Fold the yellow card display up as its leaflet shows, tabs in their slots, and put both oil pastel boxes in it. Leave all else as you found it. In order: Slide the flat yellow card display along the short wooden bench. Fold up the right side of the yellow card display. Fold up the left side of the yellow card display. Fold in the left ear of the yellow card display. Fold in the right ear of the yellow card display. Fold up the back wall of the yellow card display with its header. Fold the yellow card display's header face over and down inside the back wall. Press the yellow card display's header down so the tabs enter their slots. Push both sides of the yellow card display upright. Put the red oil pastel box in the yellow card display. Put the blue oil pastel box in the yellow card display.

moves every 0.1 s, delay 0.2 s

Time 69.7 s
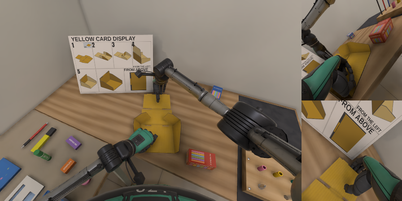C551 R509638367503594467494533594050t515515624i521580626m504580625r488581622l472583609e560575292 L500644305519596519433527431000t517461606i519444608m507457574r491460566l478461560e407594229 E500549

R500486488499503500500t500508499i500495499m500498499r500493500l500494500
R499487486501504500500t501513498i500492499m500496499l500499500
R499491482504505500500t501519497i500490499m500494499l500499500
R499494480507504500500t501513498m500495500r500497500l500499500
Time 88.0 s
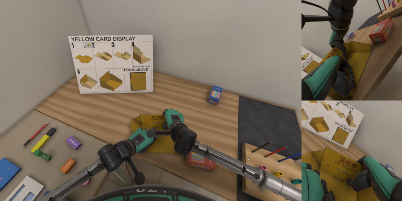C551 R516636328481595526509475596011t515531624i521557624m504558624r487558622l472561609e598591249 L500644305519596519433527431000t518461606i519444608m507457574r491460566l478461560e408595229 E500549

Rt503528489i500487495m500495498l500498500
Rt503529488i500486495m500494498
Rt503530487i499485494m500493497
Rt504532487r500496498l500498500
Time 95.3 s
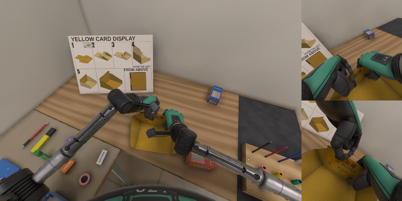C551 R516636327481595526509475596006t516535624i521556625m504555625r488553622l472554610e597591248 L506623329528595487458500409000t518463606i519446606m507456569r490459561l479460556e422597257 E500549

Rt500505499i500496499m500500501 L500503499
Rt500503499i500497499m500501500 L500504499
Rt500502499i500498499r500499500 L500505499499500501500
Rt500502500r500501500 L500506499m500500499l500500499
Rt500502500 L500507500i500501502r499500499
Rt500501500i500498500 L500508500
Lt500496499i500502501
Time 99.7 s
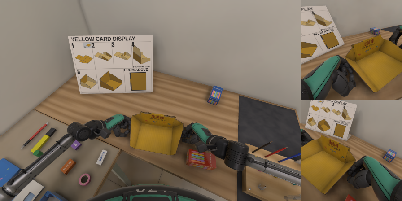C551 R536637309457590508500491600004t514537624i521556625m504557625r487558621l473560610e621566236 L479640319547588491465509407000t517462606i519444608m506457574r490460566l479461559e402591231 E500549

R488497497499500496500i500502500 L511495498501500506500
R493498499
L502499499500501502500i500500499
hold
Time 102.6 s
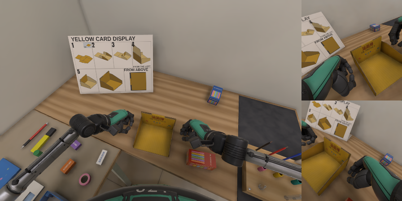C551 R538628311465593506499493600006t515537625i521558626m504557625r487558621l473560610e624560239 L477629321534594494463508407000t517462606i519444608m506456574r490460566l479461559e402591234 E500549

R529476536500505497500t500493500i500506500m500507500r500507500l500507500 L522471493503513501500t500507501i499493500
R529487536501510495500t500498500i500502500m500502500r500502500l500502500 L545488479507524502500t500502500i500498500
R529495535501513495500t500494500i500505500m500505500r500505500l500505499 L559499471508531502500t500506501i499495500
R530496536501514494500t500498500i500501500m500501500r500501500l500501499 L561500469509532502500t501503500i500498500
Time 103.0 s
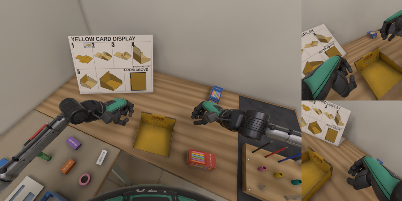C551 R550618325469595509505493600014t515532625i521561626m504562625r487562621l473564610e626552242 L485617319532595493448511415003t517466607i518440608m506456574r490460566l479461559e401589240 E500549

R530496536501514494500t500493500i500507500m500507500r500507500l500507500 L561500469509532502500t500508501i499492500
R529496535501513493500t500499500i500501500m500501500r500501500l500501500 L560501469509532501500t500502499i500498499
R529495535501513493500t501494500i500506500m500506500r500506500l500506500 L560501469509532501500t499506499i499494499
R529495536501514493500t501499500i500501500m500501500r500501500l500501500e490514517 L560500469509532502500t500502499i500498500e539510529
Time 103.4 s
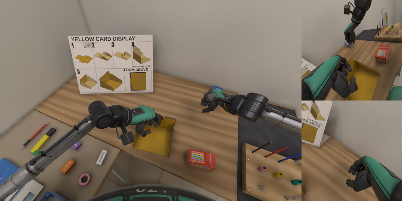C551 R562616340479597514523490597023t514528625i521566626m504566625r487566621l473568609e624558246 L509617306525596492417517448012t517472607i518434608m506456574r490460566l479461559e409593251 E500549

R530495536502514494500t500493500i500507500m500507500r500507500l500507500 L561500469509532502500t499507500i499493500
R530496536502514493500t500499500i500501500m500501500r500501500l500501500 L561500469509532502500t500503500i500497500
R529497536501513493500t500494500i500506500m500506500r500506500l500506500 L561500468509532501500t499507500i499493500
R526496534501512494500t500490500i500510500m500509500r500509500l500509500 L557499470508530501500t498511505i498490505
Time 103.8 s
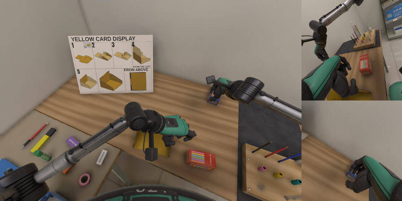C551 R575615355491598519540486591032t515523625i521571626m504571625r487571621l473573609e619564253 L533618294519598494402518492020t517477606i517429608m506456574r490460566l479461559e427596263 E500549

R517497522501508496500t500485500i500515500m500515500r500514500l500515500 L537500480505520501500t498514512i498485513
Rt500483500i500516500m500517500r500516500l500515499 Lt499514515i499487516
Rt500482500i500517500m500517500r500517500l500514497 Lt502515512i500485511
Rr500512500l500509497 L499499499t501511506
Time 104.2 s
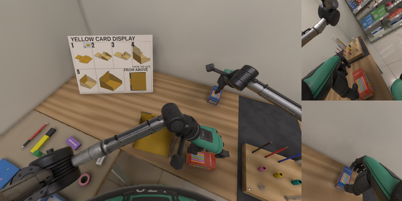C551 R582614364499598520549483585062t515509625i521586626m504586625r487585622l472589609e614567259 L548618286515599497404516522043t515492618i515412621m506456574r490460566l479461559e440595271 E500549

Rt500494499 Lt501506502
Lt499502500
R501500500 L501500501
R501500500 L501500501
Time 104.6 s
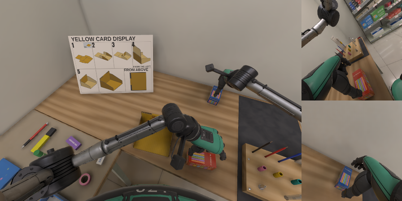C551 R582614364499598520549483585085t515497624i521597626m504597625r487597622l472598606e615568259 L548617286516599497404516521058t516503625i515403626m506456574r490460566l479461559e441595271 E500549

L501500500
hold
hold
hold
Lt500501500i500499499m500500501
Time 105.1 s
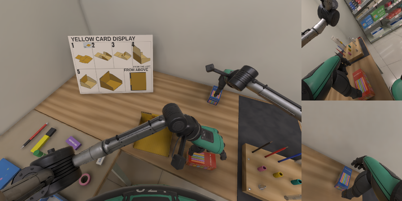C551 R583614364499598520549483585085t515497624i521597626m504597625r487597622l472598606e615567259 L548618286516599496404517521059t515503624i515403626m506456574r490460566l479461559e441595271 E500549

Lt500509499i501490496m499496513r500500504l500500501
Lt499520494i503481492m498476534r498490528l501500515
Lt499526486i505474486m498436537r496456547l497480540
Lt501523484i505478485m499422518r496420534l492438538
Lt499513488m500444500r498425510l489417507
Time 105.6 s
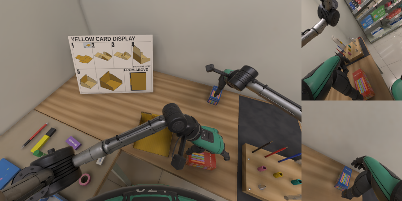C551 R583614364499598520549483585085t515497624i521597626m504597625r487597622l472598606e615567259 L548618286516599496404517521096t515523618i518384617m504430610r488449598l479460580e441595271 E500549

Lt500505494m500476494r502459493l493440487
Lt500502498m500490496r502484492l499476484
Li500499500r501492495l501492492
L501505500t500496505i500504505m500503504r500501502l502501500
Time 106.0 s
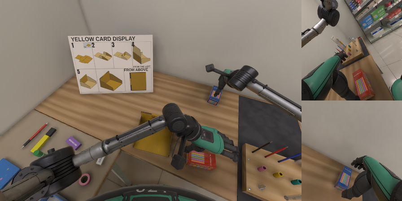C551 R583614364499598520549483585085t515497624i521597626m504597625r487597622l472598606e615567259 L548618286516599496404517521096t515536606i521371607m504373610r487375608l469380589e441595271 E500549

L503516500m500505505r500503504
L504525501500499499500t500490508i500510508m500510508r500509508l502505506
L505528501t500490507m500506504r500505504l501505504
L504528501i500507505m500506504r500506504
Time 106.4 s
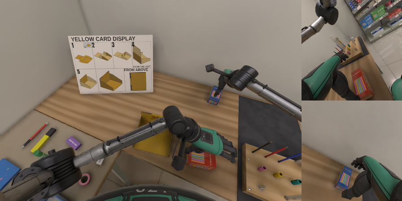C551 R583614364499598520549483585085t515497624i521597626m504597625r487597622l472598606e615567259 L549623286516599496404517521096t515531612i521376613m504376615r487376611l471383592e441596269 E500549

L502528500t500498501i500503501m500501500r500504502
L500524500t500491503i500509504m500505502r500503502
L499518500t500502498i500502501m500502501
L500510500t500499500i500498499m500499500
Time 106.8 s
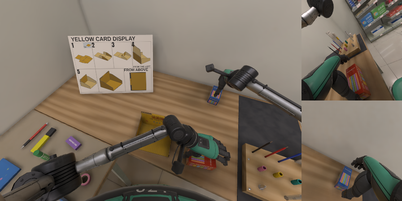C551 R583614364499598520549483585085t515497624i521597626m504597625r487597622l472598606e615567259 L550634286517598496404517520096t515522617i521384617m504382618r487383615l472386595e442597267 E500549

Lt500489504i500504502m500503501r500504503l500504503
Lt501474507i500513504m500508502r500500501l500500501
Lt501478505i500512504m500507502r500504503l500503503
Lt500489503i500505502m500504502r500504502l500504503
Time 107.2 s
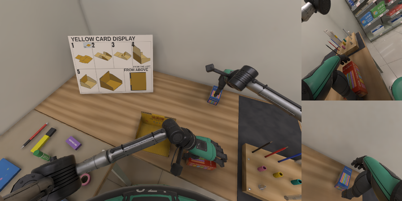C551 R583614364499598520549483585085t515497624i521597626m504597625r487597622l472598606e615567259 L551637286517598497404517520096t515510621i521391620m504387619r488385617l472388596e442597266 E500549

Lt500493502i500505502
Lt500491502i499508503m500502501r500503501
Lt500488502i499510504m500504502r500503502l500502502
L500501500t500485502i499512504m500505502r500504502l500503502
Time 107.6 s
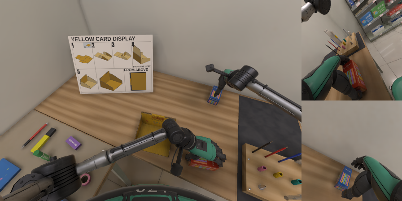C551 R583614364499598520549483585085t515497624i521597626m504597625r487597622l472598606e615567259 L551637286517599497404517520096t515506623i521391621m504391621r488389619l472392599e442597266 E500549

Lt501483502i500514504m500505502l500504503
Lt501480502i500515505m500505502r500503501
Lt501479502i500516505r500504501
Lt501476502i499517505m500506502r500504501l500501501
Lt501474502i499519505m500507502l500501501
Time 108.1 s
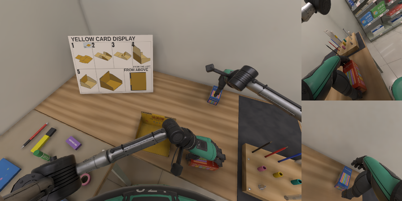C551 R583614364499598520549483585085t515497624i521597626m504597625r487597622l472598606e615567259 L551636286517598497404518520096t515506624i521392622m504394624r488393621l472396602e442597266 E500549

Lt501472501r500506502
L496494501500496500500t501466502i499528506m500515501l500502501
L491477504500490500500t501461502l500506503
L485465506500482500500t501458502i500528505r500504501
R500499499 L479465509500476500500t501455502m500512501r500502500e483506482
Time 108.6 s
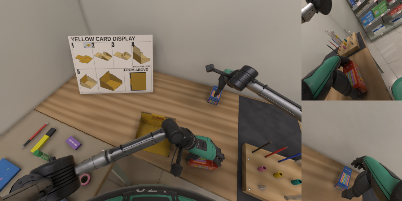C551 R582614364499598520549483585085t515497624i521597626m504597625r487597622l472598606e615567259 L549633287517598498403518515096t515508624i521394624m504396625r487395622l472401605e439598265 E500549

L475473510500471500500
L473478511500468500500t501455501i499530505m501514501r501505501
L472481512500467500500t500454500i499532505m501516500r501507502
L472481513500466500500
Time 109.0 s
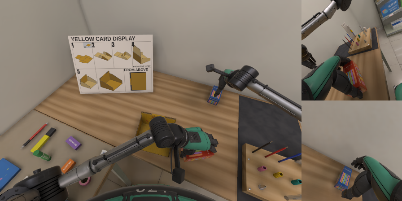C551 R583614364499598520549483585085t515497624i521597626m504597625r487597622l472598606e615567259 L540621291517598504404518477096t516506625i521392623m504394625r487393621l472405607e433600256 E500549

L472482513500466501500t501452499i499533505
L472484512500466501500
L473489513500466501500
L473497513500466500500
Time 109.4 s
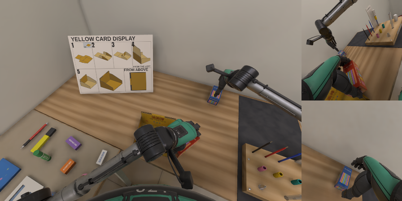C551 R583614364499598520549483585085t515497624i521597626m504597625r487597622l472598606e615567259 L528614297513598511426517436096t516506625i521392623m504394625r488393621l472405607e432603244 E500549

L472507513500466501500
L472517513500466501500
L478518510500473501500
L489511505500486501500
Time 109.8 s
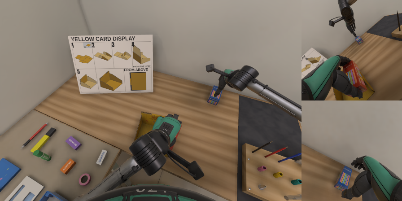C551 R583614364499598520549483585085t515497624i521597626m504597625r487597622l472598606e615567259 L517616303507599516464517408096t516506625i521392623m504394625r488393621l472405607e435605233 E500549

hold
Lt500453499r500508502
hold
L500507502501498500500
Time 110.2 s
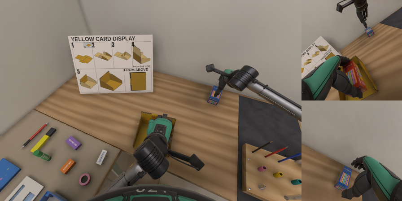C551 R583614364499598520549483585085t515497624i521597626m504597625r487597622l472598606e615567259 L514619304504599516475517405096t516506625i521392623m504394625r487393621l472405607e437605230 E500549

L499520506501494500500
L500531509500493500500
L501534510
L501527507
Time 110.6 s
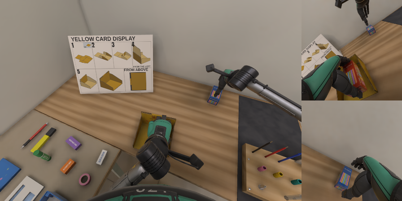C551 R583614364499598520549483585085t515497624i521597626m504597625r487597622l472598606e615567259 L514626306503598517481517403096t516506625i521392623m504394625r487393622l472405607e438605229 E500549

hold
Lt499453499r501509502
L500499499
hold
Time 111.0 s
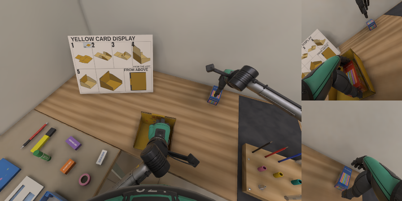C551 R583614364499598520549483585085t515497624i521597626m504597625r487597622l472598606e615567259 L514633308503598517482517403096t515506625i521392623m504394625r487393621l472405607e437605229 E500549

L500501500e497500503
L500503500
L499505500
L499505500
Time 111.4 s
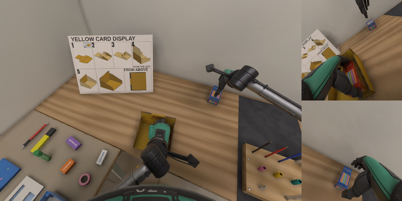C551 R583614364499598520549483585085t515497624i521597626m504597625r487597622l472598606e615567259 L514634308503598517482517403096t515506625i521392623m504394625r487393621l472405607e437605230 E500549

L500505500
L500499500
hold
hold
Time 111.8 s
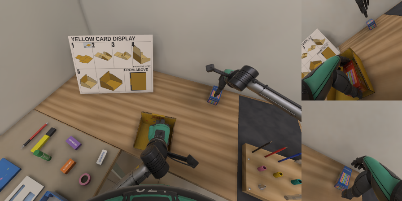C551 R583614364499598520549483585085t515497624i521597626m504597625r487597622l472598606e615567259 L514635308503598518482518403096t515506625i520392623m504394625r487393621l472405607e436605230 E500549

hold
hold
Lt498454499r501510503
Rt500499500i500501499
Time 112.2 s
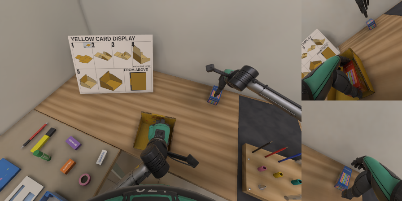C551 R583614364499598520549483585085t515497624i521597626m504597625r487597622l472598606e615567259 L514635308503598517482518403096t515506625i520392623m504394625r487393621l472405607e436605230 E500549

Rt500492499i500510496m500505498r500502499
Rt500481494i500520491m500516494r500511496l499505497
Rt500474487i500527485m500524490r500522491l499514491
Rt501476484i500519488m500524488r500525488l498521484
Rt500486488i500513490m500514491l499519484
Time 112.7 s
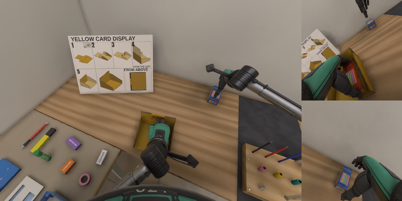C551 R583614364499598520549483585096t515483621i521612619m504608622r487605619l472601604e615567259 L514635308503598517482518403096t514506625i521392623m504394625r487393622l472405607e436605230 E500549

Rm500510493r500511493
Rt500498498r500507495l499507492
Rt500499499
Rt500504504i500495504m500496503r500497503l501498502
